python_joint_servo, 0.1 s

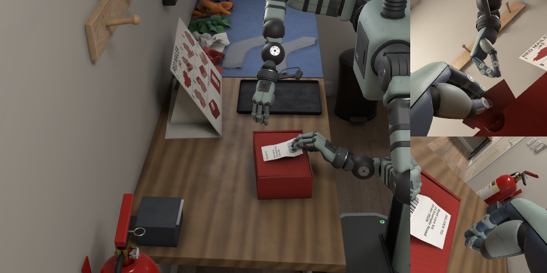R joints 101 18 78 111 35 11 -70, 417 115 168, 6 16 -99, 32 93 17, 0, tips 12 35 104, 18 42 106, 3 41 105, -11 42 102. L joints 2 55 87 127 -82 -23 -161, 327 160 107, 91 -27 -32, -31 9 -95, 0, tips 13 -37 104, 17 -46 105, 4 -45 104, -10 -41 101. Torso joints 715. Base. Camera 506 1551 1105, 5 -82 -57, -100 -3 -5
right.servo_j([1.765, 0.315, 1.370, 1.931, 0.613, 0.184, -1.230])
right.gripper.move(0.000)
right.move_thumb(0.012, 0.035, 0.104)
right.move_index(0.018, 0.042, 0.106)
right.move_middle(0.003, 0.041, 0.105)
right.move_ring(-0.011, 0.042, 0.102)
left.servo_j([0.037, 0.963, 1.515, 2.209, -1.437, -0.393, -2.801])
left.gripper.move(0.000)
left.move_thumb(0.013, -0.037, 0.104)
left.move_index(0.017, -0.046, 0.105)
left.move_middle(0.004, -0.045, 0.104)
left.move_ring(-0.010, -0.041, 0.101)
torso.move(0.715)
base.move(0.000, 0.000, 0.000)

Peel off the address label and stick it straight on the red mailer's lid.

right.move_thumb(0.013, 0.039, 0.102)
right.move_index(0.017, 0.039, 0.105)
left.servo_j([0.038, 0.963, 1.516, 2.205, -1.438, -0.391, -2.797])
left.move_thumb(0.014, -0.046, 0.101)
left.move_index(0.017, -0.039, 0.103)
left.move_middle(0.004, -0.041, 0.102)
